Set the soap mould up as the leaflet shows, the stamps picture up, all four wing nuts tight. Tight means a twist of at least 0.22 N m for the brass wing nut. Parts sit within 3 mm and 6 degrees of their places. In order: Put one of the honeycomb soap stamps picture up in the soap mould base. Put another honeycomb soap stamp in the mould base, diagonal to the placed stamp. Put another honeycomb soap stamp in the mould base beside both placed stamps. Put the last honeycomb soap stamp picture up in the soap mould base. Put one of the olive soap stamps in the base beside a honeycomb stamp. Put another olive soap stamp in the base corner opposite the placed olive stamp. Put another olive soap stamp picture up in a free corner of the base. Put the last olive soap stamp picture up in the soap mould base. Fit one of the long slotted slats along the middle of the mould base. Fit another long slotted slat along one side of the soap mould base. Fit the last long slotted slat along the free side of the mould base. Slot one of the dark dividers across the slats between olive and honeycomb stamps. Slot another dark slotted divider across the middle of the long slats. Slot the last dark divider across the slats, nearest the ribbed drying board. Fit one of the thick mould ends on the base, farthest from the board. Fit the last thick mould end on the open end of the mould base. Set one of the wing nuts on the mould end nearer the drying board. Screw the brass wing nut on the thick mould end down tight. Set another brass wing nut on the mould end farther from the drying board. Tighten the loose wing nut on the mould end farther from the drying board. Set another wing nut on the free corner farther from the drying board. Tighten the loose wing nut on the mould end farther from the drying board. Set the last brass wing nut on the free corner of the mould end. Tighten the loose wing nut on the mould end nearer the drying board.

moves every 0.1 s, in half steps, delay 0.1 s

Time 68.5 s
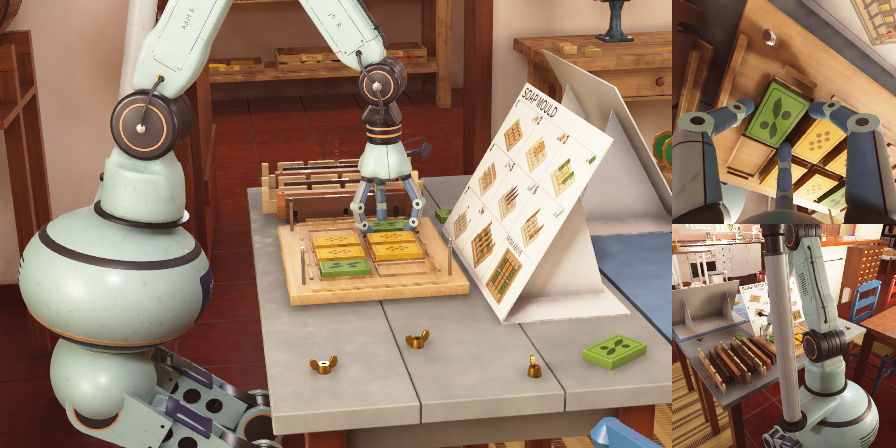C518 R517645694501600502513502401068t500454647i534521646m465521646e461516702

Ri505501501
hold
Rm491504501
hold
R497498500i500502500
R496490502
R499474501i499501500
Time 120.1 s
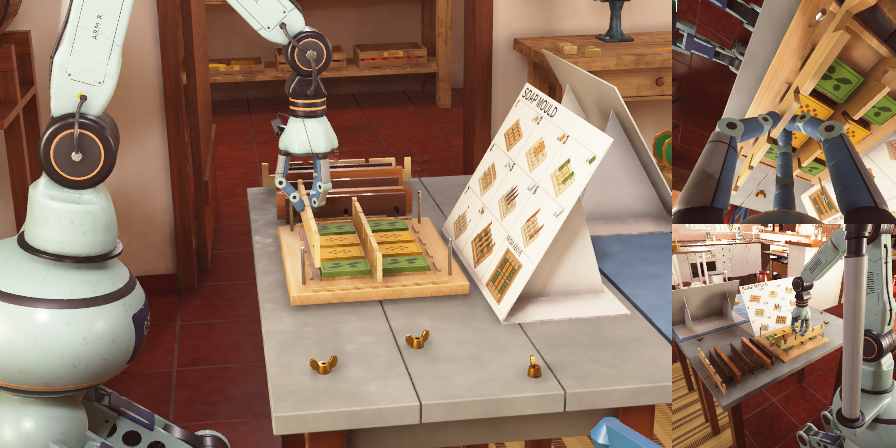C518 R485631675498600498599503513003t500487646i506505644m494505644e422509666

hold
hold
R500500500t499523485i493484492m509484491
hold
hold
hold
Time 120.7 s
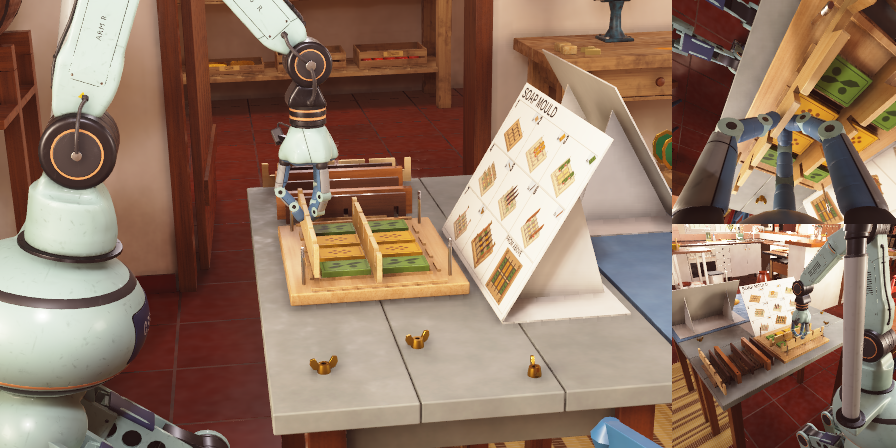C518 R485634675497600498599503513003t500487646i506505644m494505644e425510666

R503500500499500499500
R504500498
R504504498499500499500
R501506499t499523485i494484492m508484491
R500508500
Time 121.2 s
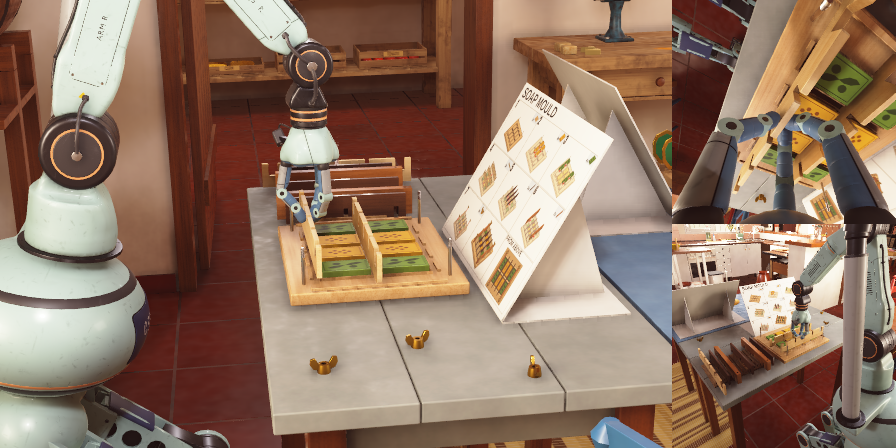C518 R486635675498600497599502513003t500487646i506505644m494505644e426510666

R500510500
R500510500
R500510500
R500510500
R500510500
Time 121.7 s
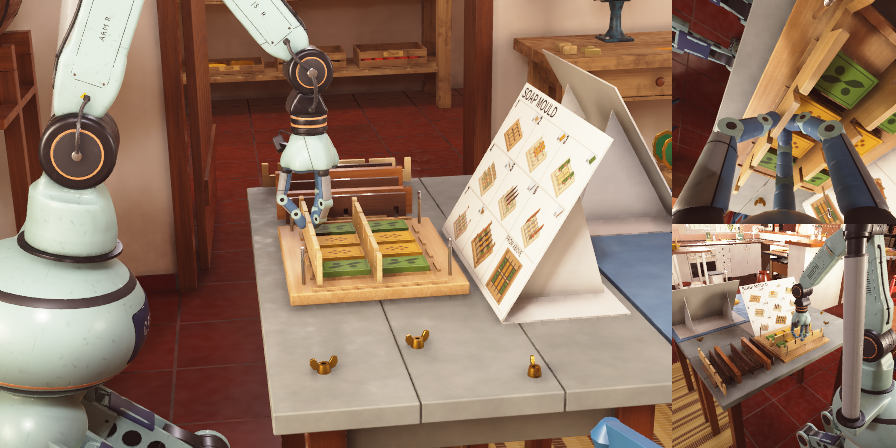C518 R486637675498600497599502513003t500487646i506504644m494505644e428511667

R500508500
R500508500
R500506500
R500500500
hold
hold
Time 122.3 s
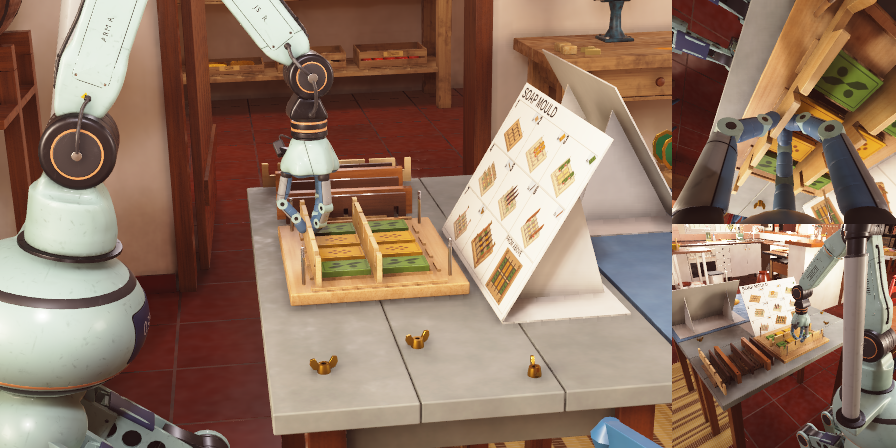C518 R486639675498600497599502513003t500487645i506504644m494504644e429511667

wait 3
Rt499521487i493489494m510489492
Rt500510495i497495498m504494497
Rt500499500i501500500m499500500
R501500499t500497500i502501500m498501500
Rt500496500i504502500m496502500
R500500500t500495500i508504501m491504501
Rt500494500i510504501m490504501
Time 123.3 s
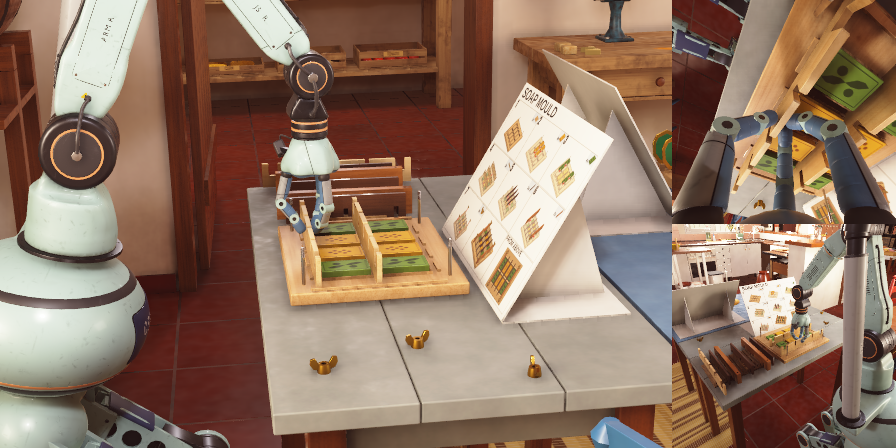C518 R486639675498600497599502513010t500482646i509506644m492506644e429512667

Rt500498501i507503502m492503502
Ri504502501
Ri502501501
hold
hold
R500480500t500498499i502501500m498501500
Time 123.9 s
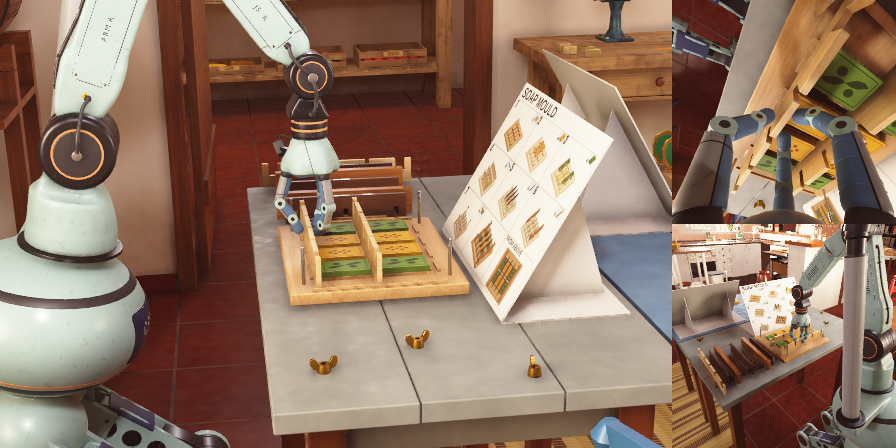C518 R486639675498600497599502513024t500480647i517510646m483510646e429511667

R503462503t500498500
R513462512500494500500
R525476526500488500500t500501500m501500500
R525490549500482500500t500505498i494496498m507496497
R519496573500476500500t500503500i497498500m502499500
